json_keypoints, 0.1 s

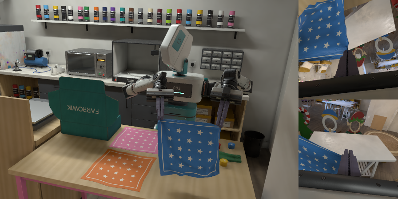R 751 25 348, 88 25 -40, 27 -96 -1, 2. L 750 274 350, 75 -12 -65, 17 99 1, 3. Base. Camera 1704 224 747, -92 -24 -32, -27 96 4
{"right": {"points": [644.6, -4.1, 395.3, 747.8, 35.9, 347.7, 753.5, 14.9, 347.6]}, "left": {"points": [660.1, 288.7, 428.4, 751.7, 284.9, 350.1, 747.9, 262.7, 350.0]}, "base": [0.0, 0.0, 0.000]}

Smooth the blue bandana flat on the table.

{"right": {"points": [663.4, -3.1, 385.4, 768.8, 32.9, 339.6, 773.6, 13.4, 339.8]}, "left": {"points": [676.4, 291.7, 416.0, 771.6, 290.0, 341.9, 767.6, 265.4, 341.5]}, "base": [0.1, 0.0, 0.000]}
